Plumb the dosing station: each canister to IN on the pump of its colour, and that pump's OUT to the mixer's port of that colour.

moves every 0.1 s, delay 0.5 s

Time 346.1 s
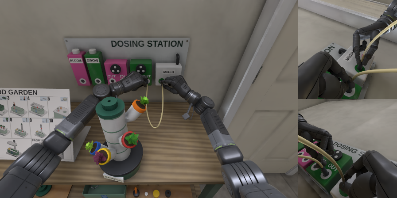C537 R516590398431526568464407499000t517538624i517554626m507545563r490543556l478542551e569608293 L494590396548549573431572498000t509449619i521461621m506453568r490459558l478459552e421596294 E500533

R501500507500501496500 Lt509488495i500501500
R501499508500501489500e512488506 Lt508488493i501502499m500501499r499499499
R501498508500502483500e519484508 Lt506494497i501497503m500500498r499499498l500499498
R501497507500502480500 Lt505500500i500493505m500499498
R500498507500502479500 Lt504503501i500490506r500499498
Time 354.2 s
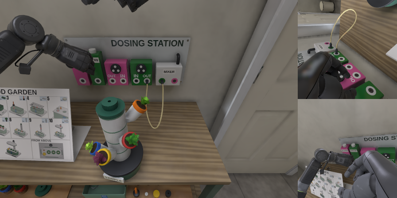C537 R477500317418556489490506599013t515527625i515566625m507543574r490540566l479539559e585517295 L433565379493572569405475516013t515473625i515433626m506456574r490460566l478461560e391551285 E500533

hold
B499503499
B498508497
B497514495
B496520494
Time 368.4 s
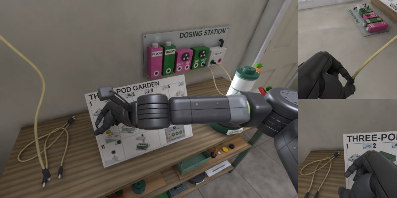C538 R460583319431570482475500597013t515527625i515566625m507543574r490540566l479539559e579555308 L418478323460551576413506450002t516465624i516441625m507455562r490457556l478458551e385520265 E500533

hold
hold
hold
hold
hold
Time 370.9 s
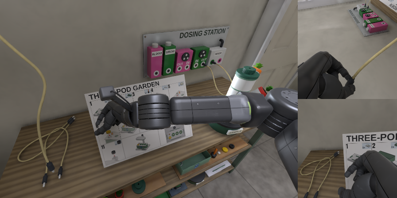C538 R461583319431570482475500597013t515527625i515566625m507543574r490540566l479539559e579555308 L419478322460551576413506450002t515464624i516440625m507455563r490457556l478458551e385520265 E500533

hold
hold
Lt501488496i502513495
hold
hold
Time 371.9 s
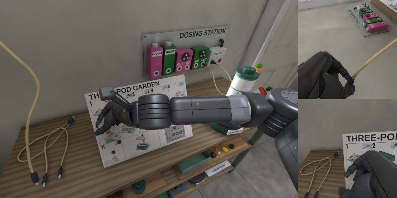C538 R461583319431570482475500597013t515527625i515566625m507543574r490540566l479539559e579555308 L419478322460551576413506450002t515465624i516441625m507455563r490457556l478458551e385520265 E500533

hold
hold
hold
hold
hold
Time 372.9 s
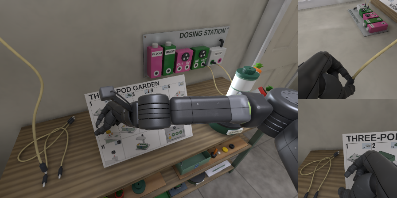C538 R461583319431570482475500597013t515527625i515566625m507543574r490540566l479539559e579555308 L419478322460551576413506450002t515465624i516441625m507455563r490457556l478458551e385520265 E500533

hold
hold
hold
hold
hold
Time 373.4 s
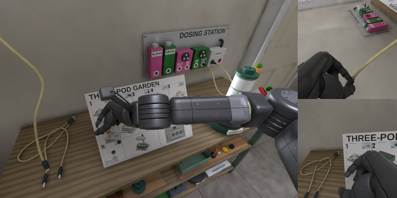C538 R461583319431570482475500597013t515527625i515566625m507543574r490540566l479539559e579555308 L419478322460551576413506450002t515465624i516441625m507455563r490457556l478458551e385520265 E500533

hold
hold
hold
hold
hold
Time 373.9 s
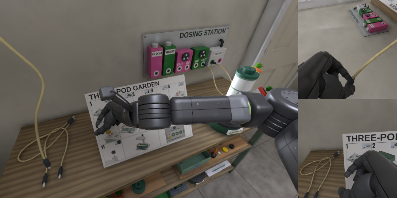C538 R461583319431570482475500597013t515527625i515566625m507543574r490540566l479539559e579555308 L419478322460551576413506450002t515465624i516441625m507455563r490457556l478458551e385520265 E500533

hold
hold
hold
hold
hold
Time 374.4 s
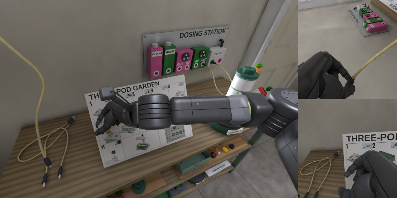C538 R461583319431570482475500597013t515527625i515566625m507543574r490540566l479539559e579555308 L419478322460551576413506450002t515465624i516441625m507455563r490457556l478458551e385520265 E500533

hold
hold
hold
hold
hold
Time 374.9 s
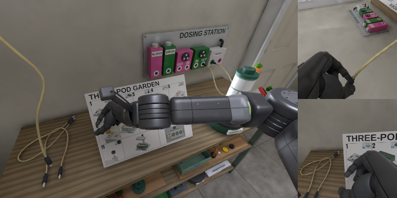C538 R461583319431570482475500597013t515527625i515566625m507543574r490540566l479539559e579555308 L419478322460551576413506450002t515465624i516441625m507455563r490457556l478458551e385520265 E500533

R492502494499500500500t500497500i500503500
R483507488498500501500
R473513481498500502500e472512506
R467516478498500503500e467516506
R462518475497500503500e461519505
R460518475496500503500e457522502
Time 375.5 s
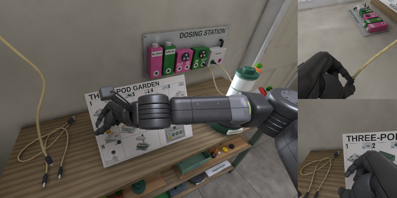C538 R461583319431570482475500597013t515527625i515566625m507543574r490540566l479539559e578556309 L419478322460551576413506450002t515465624i516441625m507455563r490457556l478458551e385520265 E500533

R461517476497500503500e458520500
R463516479498500503500e461517498
R469513484e466514497
R476507490499500501500
R483505493
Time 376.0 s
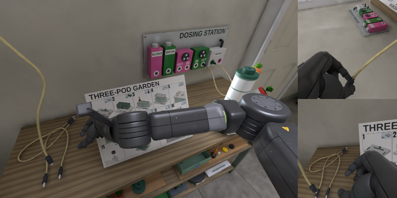C538 R447590310429568479474503597017t515524625i515569625m507543574r490540566l479539559e565562311 L418478322460551576413506450002t515465624i516441625m507455563r490457556l478458551e385520265 E500533

R488503495
R493501497
hold
hold
hold
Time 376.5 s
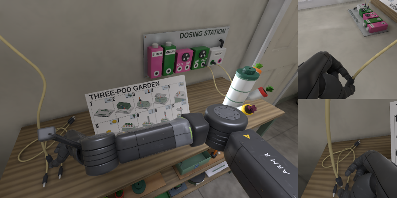C537 R430597301427564476474506596017t515524625i515569625m507543574r490540566l479539559e548570309 L419478323460551576413506450002t515465624i516441625m507455563r490457556l478458551e386520265 E500533

R502498501501501500500t500507500i500495500 L502499499
R502498503502501500500
hold
Rt500505500i500495500
Rt500505500i500495500
Rt500505500i500495500
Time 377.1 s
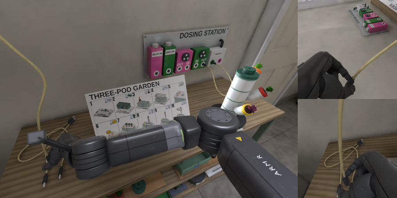C537 R427598300427564477474506596016t515525625i515569625m507543574r490540566l479539559e544571308 L419478323460551576413506450002t515465624i516441625m507455563r490457556l478458551e386520265 E500533

Rt500505500i501495500
Rt500505498i501495498
Rt502516494i503485494m500500498r500501498l500501498
R502498499t503525489i504476489m500500497r500500497l501500497 L502499499
R503490500502499499500t503528488i504474488m500500497 L503500502500500501500
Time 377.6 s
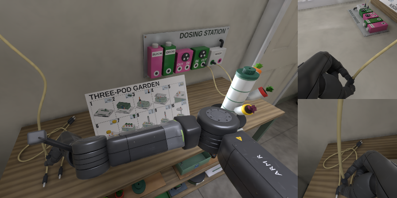C537 R427598301427565478475505597003t515534625i515561626m507543574r490540566l479539559e544571308 L419478323460551576413506450002t515465624i516441625m507455563r490457556l478458551e386520265 E500533

R505480501504498498500i504474488m500500497r500500497l501501497 L504502505499500503500
R509467504510496494500t504525489m500500497r500500497l501501497e503464504 L504503508499501503500
R514458506515493491500t507525489m500500497e507451504 L505503508499501503500
R518451508520491489500i505474488m500500497r500500497l500500498e509442501 L505503510499502504500
R520450509521491488500t507519493i503481493m500500497l500500498e513444498 L506505512498502505500
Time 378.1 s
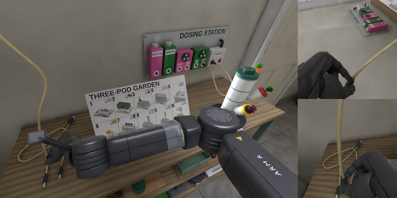C537 R427597301427565478475504597000t514537624i519559625m507544571r490540563l479539557e545570309 L419478323460551576413505450002t515465624i516441625m507455563r490457556l478458551e386520265 E500533

R521447509522491488500t506511496i502488496m500500497r500501497l500500498e514444494 L507506515498502505500t500488496i502513495
R521448509522491487500m500500497l500501498e515447491 L508508517498502506500e503500504
R521448510522490487500t502511496m500500497r500501498e516451488 L509508519498503507500e506500508
R521449512522490487500t500512496m500501498r500501498e519455486 L509509520497504507500
R524451515523490488500t499513496i502487496l500501499 L510510522497504507500
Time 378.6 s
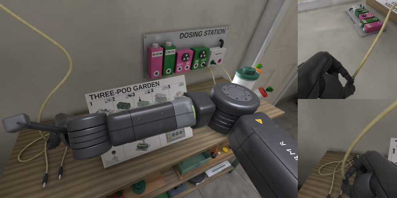C537 R433580305438577488465486593000t513537624i516559625m507544567r490540560l479540554e547553310 L420480328458550576412499452002t515465624i516441625m507455563r490457556l478458551e387520267 E500533

R525453518523490488500i503486495r499501499 L510510522497503508500
R527455523523490487500t500514495r499502499 L510510522498503508500
R529456527522491487500t501515495i503485495 L510509522498503508500
R531460529522491488500i502484494e525483487 L509509522497503507500
R532462532522491488500t501517493i502483493e526487488 L509509522497503508500
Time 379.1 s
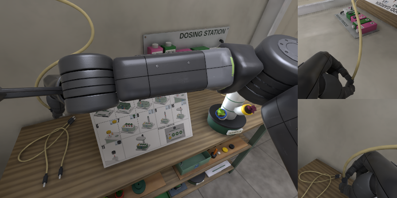C537 R443556312456589511445463575001t517536624i516560625m507544563r490541557l479541551e556528306 L423485338457550575411488457002t515465624i516441625m507455563r490457556l478458551e390520271 E500533

R533466536521491488500t501519493i502481493e525493491 L509510522497503508500
R533469538520491488500t502522491i503479491e523499494 L510509522498503508500
R534471540520491489500t502524490i503477489e522502495 L510510522497504507500
R534473541520492489500t503526488i504474487e520504496 L509510522497504507500
R535474542520492490500e517507499 L509509522497503508500
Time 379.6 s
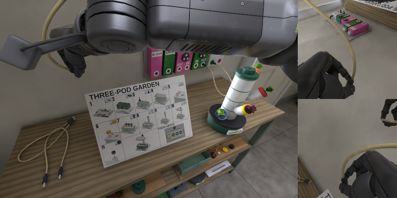C538 R459533328470586543425452545001t516536624i517559625m507545563r490543556l478542550e570514298 L427491350454548575411473463002t515465624i516441625m507455563r490457556l478458551e396520278 E500533

R534475541519492490500e514509501 L509509521498503508500
R534476541519492490500i504475489 L509509519498503507500
R535476542519492489500 L508508518498503506500
R534477541519492489500 L507507515498502506500
R532477540518493490500 L506506514498502505500
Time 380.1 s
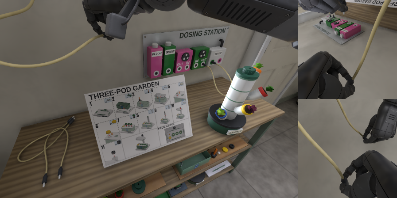C538 R474518349477572566412456517001t515536624i516558625m507545563r490543556l478542550e580515296 L431496362452546575414459470002t514465624i516441625m507455563r490457556l478458551e402519283 E500533

R528480534516494492500 L506505512499502505500
R522484526513495493500t503523491i502477490 L505504510499502504500
R513491514508497496500t503520492i502479491m500500499 L504502505
Rt502512496i500487495
R500498498t502511497i499488496
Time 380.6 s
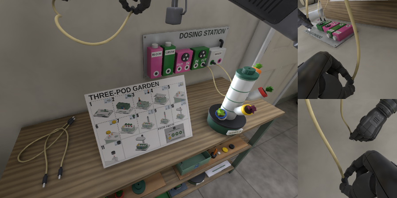C538 R490506371477552582405470493000t516536624i518559625m507545563r490543556l478542550e583521298 L434501372451544575417449476002t515465624i516441625m507455563r490457556l478458551e409519287 E500533

Ri497488495
Rt503512496i500489496
R500499499500500499500
hold
L499499499
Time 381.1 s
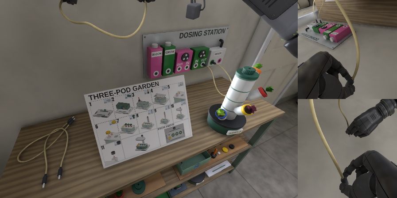C538 R496502379476543587404476485002t516535624i517559625m507545562r490543556l478542550e582524300 L435502375451543576419446478002t515465624i516441625m507455563r490457556l478458551e411518289 E500533

Rt499513496
hold
Lt502487496i502513496
hold
hold
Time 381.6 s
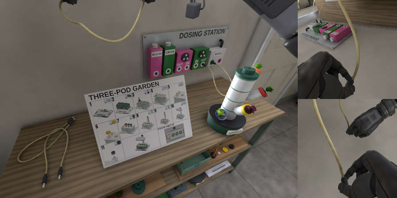C538 R496502379476543587404477485002t519535624i516559625m507545562r490543556l478542550e581524300 L435502375451543576419446478002t515465624i516441625m507455563r490457556l478458551e411518289 E500533

hold
hold
B501497501
B502491503
Rt499512496 B504483505
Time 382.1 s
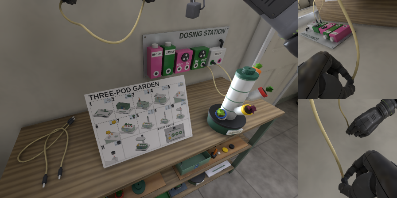C538 R496502379476543587404477485002t518535624i516559625m507545562r490543556l478542550e581524300 L435502375451543576419446478002t515465624i516441625m507455563r490457556l478458551e411519289 E500533

B506476508
B508470510
B509464512
B510458513
Rt498512496 B512453515
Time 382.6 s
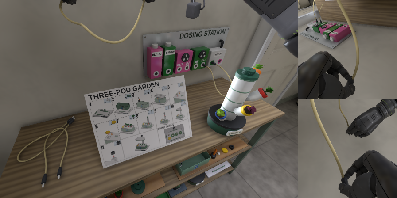C537 R496502379477543587404478485002t518535624i516559625m507545562r490543556l478542550e582524300 L435502375451543576418447478002t515465624i516441625m507455563r490457556l478458551e412519289 E500533

B514447517
B515444519
B516439520
B517435521
B518431522
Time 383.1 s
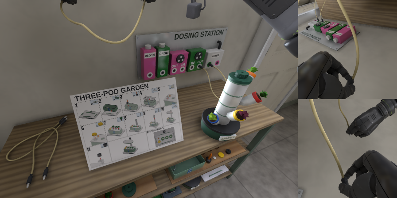C537 R496502379477543587404477485002t517535624i516559625m507545562r490543556l478542550e580524299 L435502375451543576419446478002t515465624i516441625m507455563r490457556l478458551e410518289 E500533

L503498499 B519430523
B520428523
B520427523
B520427524
B519427524
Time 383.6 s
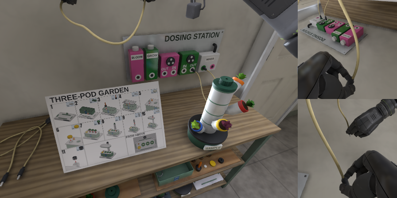C537 R496502379477543587404477485002t515535624i516559625m507545562r490543556l478542550e579524299 L435502375451543576419446478002t515465624i516441625m507455563r490457556l478458551e409519289 E500533

B519428523
B518429523
B518433522
B517435521
B517438520
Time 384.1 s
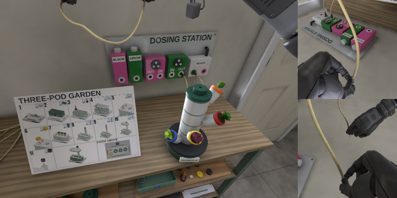C538 R496502379476543587404477485002t515535624i516559625m507545562r490543556l478542550e578524298 L435502375451543576419446478002t515465624i516441625m507455563r490457556l478458551e408518288 E500533

Lt500488496 B515442519
B514446518
B513451516
B511457514
B509463512
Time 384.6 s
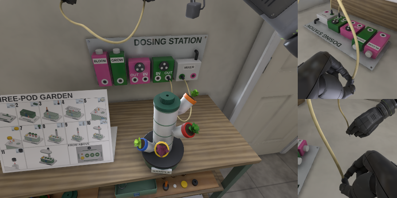C538 R496502379476543587404477485002t515535624i516559625m507545562r490543556l478542550e581524300 L435502375451543576419446478002t515465624i516441625m507455563r490457556l478458551e411518289 E500533

B508469510
B507476508
B505482506
B503489504
hold
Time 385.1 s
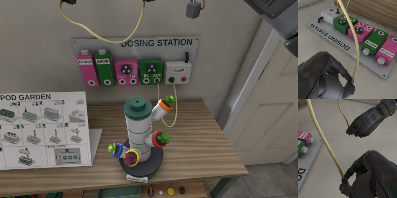C538 R496502379476543587404477485002t515535624i516559625m507545562r490543556l478542550e581524300 L435502375451543576419446478002t515465624i516441625m507455563r490457556l478458551e410518288 E500533

hold
hold
hold
hold
hold
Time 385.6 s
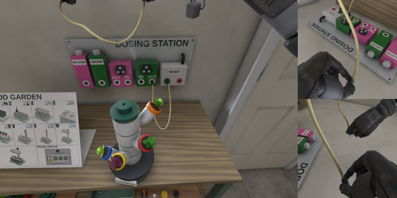C538 R496502379476543587404477485002t515535624i516559625m507545562r490543556l478542550e580524300 L435502375451543576419446478002t515465624i516441625m507455563r490457556l478458551e410518288 E500533

hold
hold
hold
R499510501499500500500 L502510501499500501500
R497523504498500500500 L505523504498500502500
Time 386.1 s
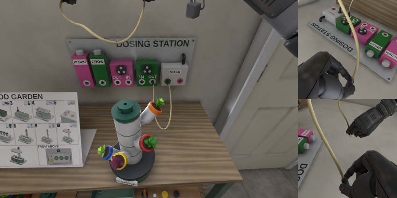C538 R496502379477543587404477485002t515535624i516559625m507545562r490543556l478542550e582524300 L435502375451543576419446478002t515465624i516441625m507455563r490457556l478458551e411518289 E500533

R495538507497500500500 L507538508497499504500
R494546509496500500500 L508546510497499504500
R493551509496500500500e502522508 L509551510497499505500
R493553509496500500500e503521506 L509553509496499505500
R494553507495499500500 L507554507495498507500
